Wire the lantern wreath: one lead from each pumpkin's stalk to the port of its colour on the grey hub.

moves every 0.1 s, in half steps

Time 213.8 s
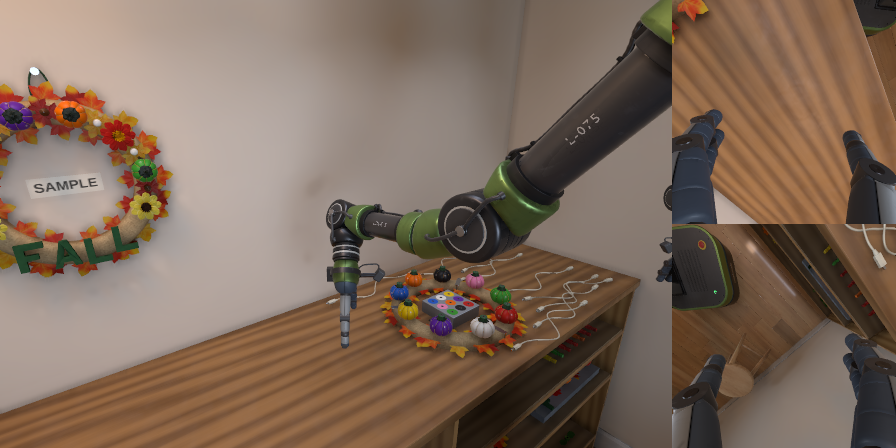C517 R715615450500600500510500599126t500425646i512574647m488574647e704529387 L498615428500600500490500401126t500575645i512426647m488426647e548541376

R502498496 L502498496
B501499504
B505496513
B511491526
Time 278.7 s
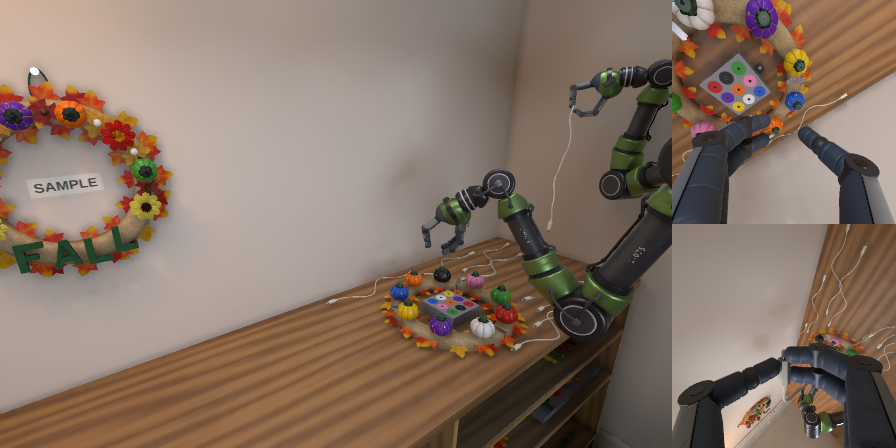C517 R693507559434567534552573455005t500488628i512509629m488511630e737567542 L565594485476592530404473507030t500524645i512477647m488477646e632613425

hold
hold
hold
hold
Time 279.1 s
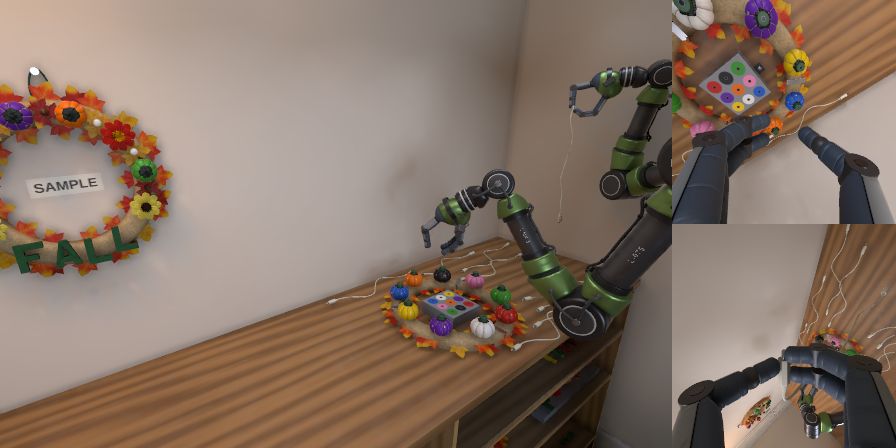C517 R693507559434567534552573455005t500488629i512509629m488511630e738567542 L565594485476592530404473507030t500524645i512477647m488477646e632613425

hold
hold
R500498496 L499500497
hold
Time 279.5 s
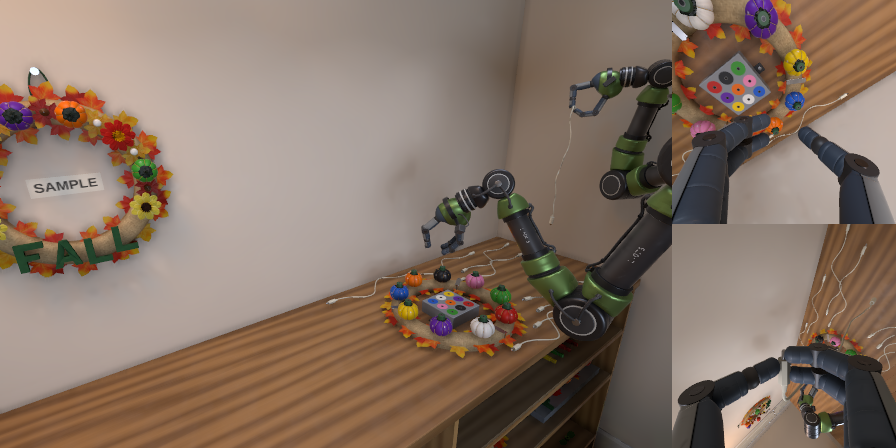C517 R693507559434567534552573455005t500488629i512509629m488511630e738567542 L565594485476592530404473507030t500524645i512477647m488477646e632613425

Rt500508495
hold
R502498496
hold
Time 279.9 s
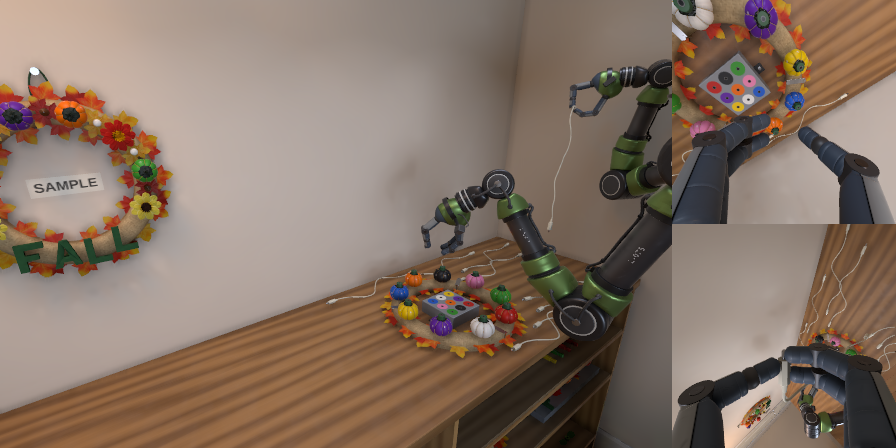C517 R693507559434567534552573455005t500488628i512509629m488511630e738567542 L565594485476592530404473507030t500524645i512477647m488477646e632613425

hold
hold
hold
hold
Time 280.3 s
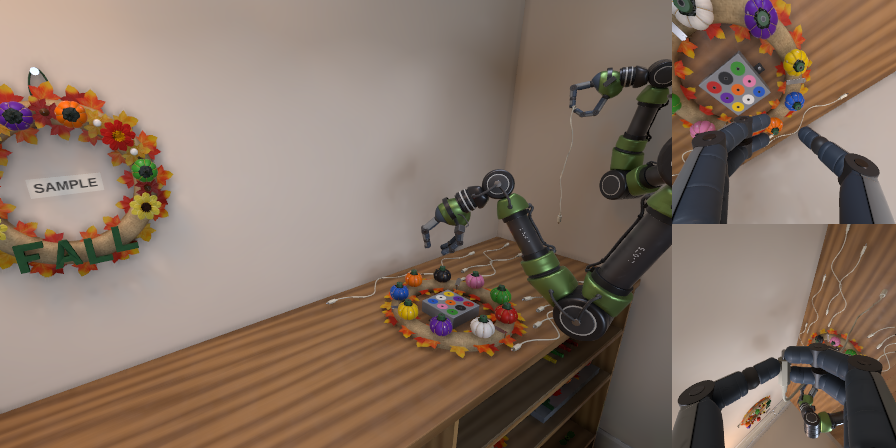C517 R693507559434567534552573455005t500488628i512509629m488511630e738567542 L565594485476592530404473507030t500524645i512477647m488477646e632613425

hold
hold
hold
R485522494499502502500 L512498512504500495500
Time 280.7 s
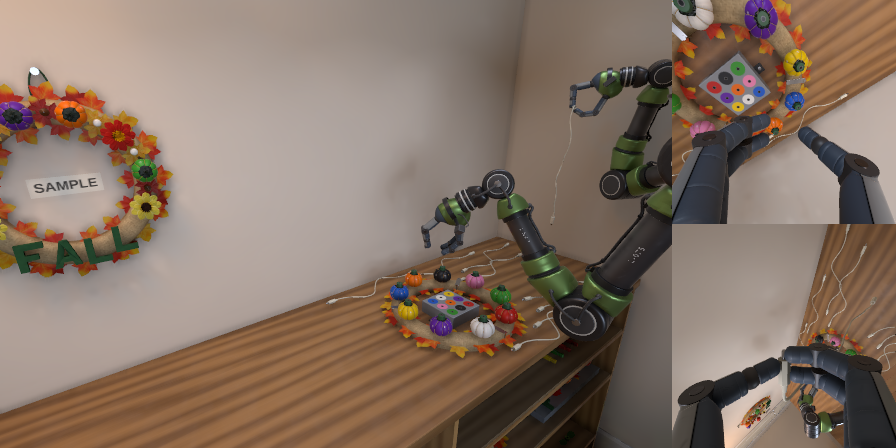C517 R693507559434567534552573455005t500488628i512509629m488511630e738567542 L565594485476592530404473507030t500524645i512477647m488477646e632613425

R471550492497502503500 L524498530509500489500
R454578490492502508500i500496499 L537498546512500481500
R444596490489504511500 L545496558516500478500
R437608489488504512500 L551496565517500475500
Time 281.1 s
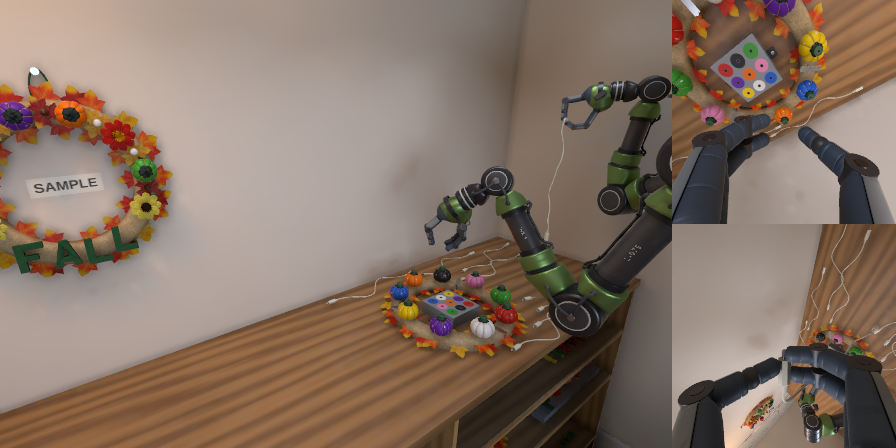C517 R686519558432566532548573451005t500488628i512509630m488511630e733578535 L570594493484592536402481505030t500524645i512477647m488477646e632612427

R434614488486506514500 L556496569516500472500
R432618487485506515500 L557496571517502470500
R432622487482506516500 L558498574516502468500
R430624486482506516500 L560498575516502468500
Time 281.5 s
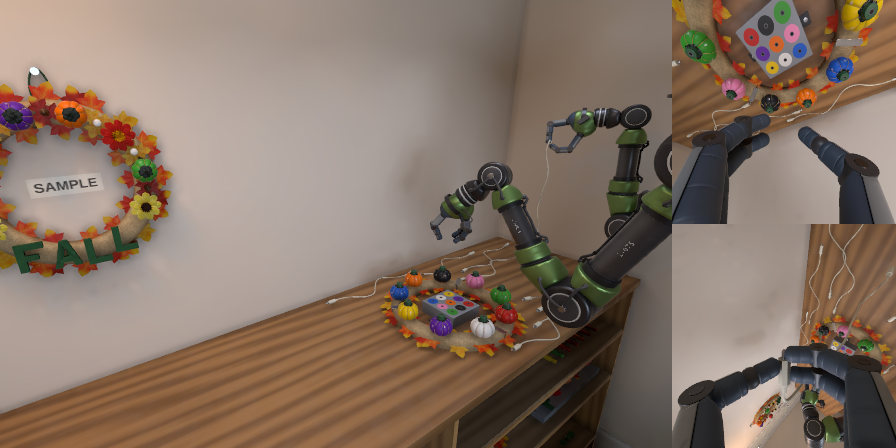C517 R675537556428563529540572444005t500488628i512509630m488511630e728597516 L579594505499590544400497505030t500524645i512477647m488477646e630610433

R429626488482506516500 L562498575514500467500
R429626488482506518500 L562500575514500467500
R429626488482506518500 L562500575513500464500
R430626486482506518500 L562502575511500463500
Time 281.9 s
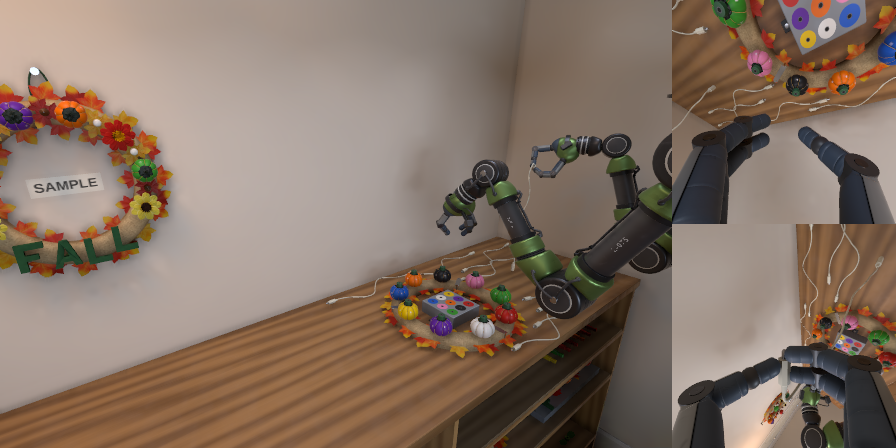C517 R663557555423559525532569435005t500488628i512509630m488511630e731610493 L589594517515585551401515505030t500524645i512477647m488477646e630608438

R430626486482508518500 L563502574511500463500
R430626486482508518500 L563504574508500464500
R429626488483508519500 L563504574506500464500
R429626488483506519500 L563506572505500463500
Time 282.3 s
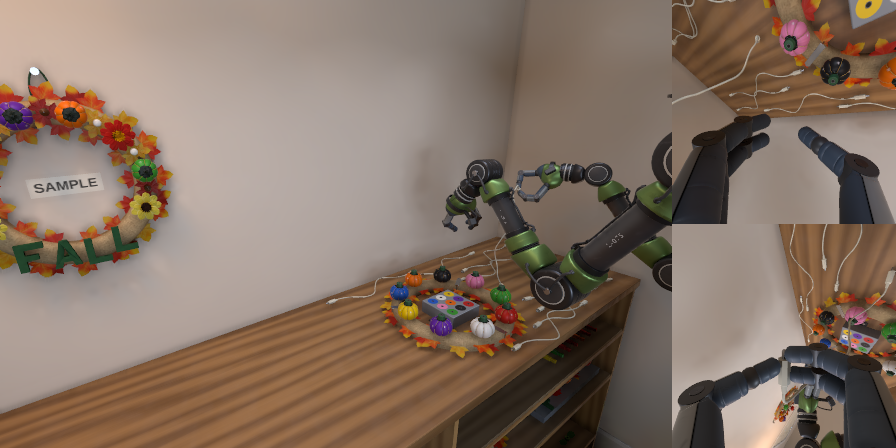C517 R651577553418553522522565427005t500488628i512509630m488511630e736616476 L599594529531578554406533506030t500524645i512477647m488477646e629605443

R429626488482506518500 L563508572505500463500
R430626486482506518500 L564512570504498465500
R432624487482506518500 L566514571502498464500
R432624487482506518500 L567518567500498468500
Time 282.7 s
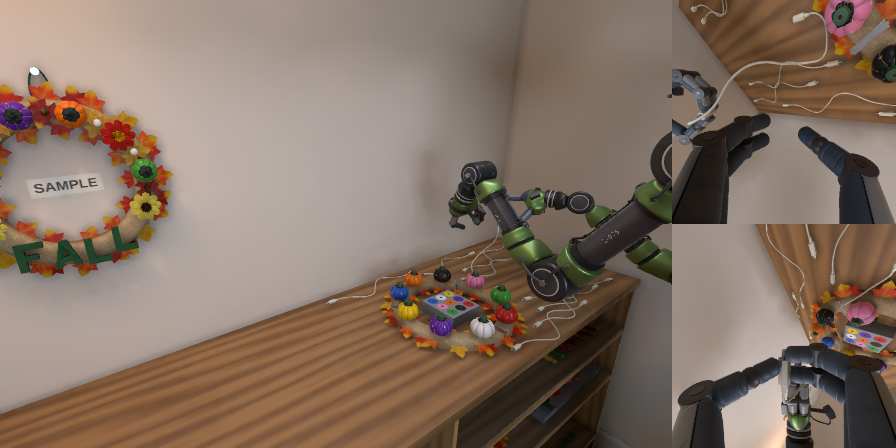C517 R640596551414547520514559420005t500488628i512509630m488511630e741617467 L609596541545570556414551506030t500524645i512477647m488477646e629603448

R434618488484506517500 L565522562500500470500
R437612489484506517500 L564530550500500478500
R444600490485506515500 L556536538500500485500
R461570490 L541530521
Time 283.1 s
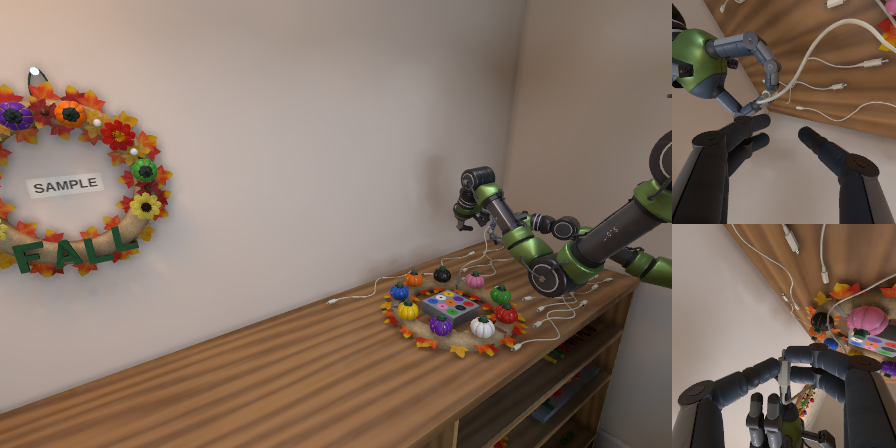C517 R630614550411541519506552415005t500488628i512509630m488511630e742617465 L619601549553564556421561506030t500524645i512477647m488477646e631602450

R477538493
hold
hold
hold
hold
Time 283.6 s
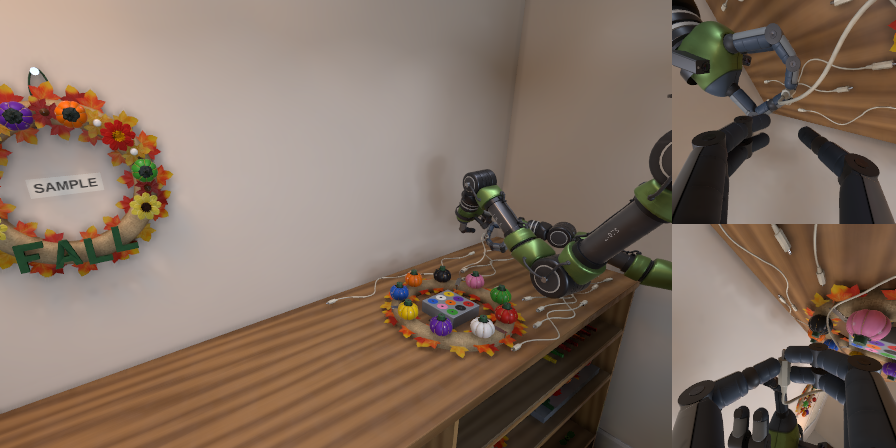C517 R628617549410540519505551414005t500488628i512509630m488511630e741617465 L621603550554563556421562506030t500524645i512477647m488477646e633602450

L516516487496502505500t500496500i500504500m500504500
L530532476494504510500t500494498i500506498m500504499
L534536475493504512500t500497500i500503500m500503500
L525528482494502510500t500493498i500506498m500505499
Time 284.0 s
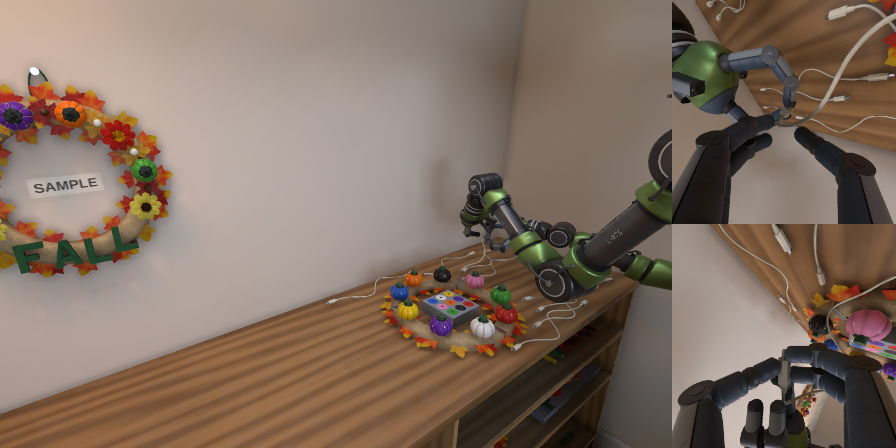C517 R628617549410540519505551414005t500488628i512509630m488511630e741617465 L624606548552567553419559505022t500520645i512481646m488480646e635604448

L515516491t500485494i500512496m500511496
Lt500498500i500502500m500502500
Lt500506503i500495502m500497502
Lt500509504i500492503
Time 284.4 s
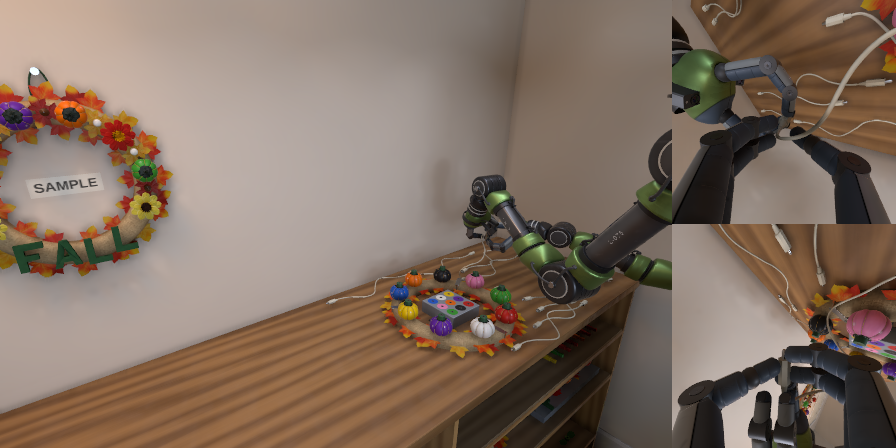C517 R628617549410540519505551414005t500488628i512509630m488511630e741617465 L625609547551569552418557505013t500515644i512485646m488485645e637605447

Li500495501
Li500499500
Lt500496500i500505500m500505500
L501498498500502500500t500495500m500506500
Lt500495500i500505500
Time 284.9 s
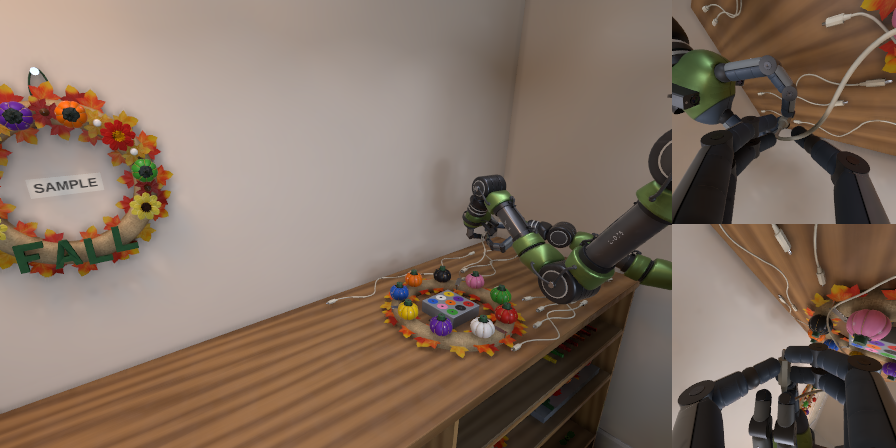C517 R628617549410540519505551414005t500488628i512509630m488511630e741617465 L625609547551569551418557505013t500516646i512485647m488486647e637605447

L500498496t500495500i500506500m500506500
Lt500495500i500506500m500506500
Lt500495500i500506500m500506500
L501498498t500495500i500501500m500506500
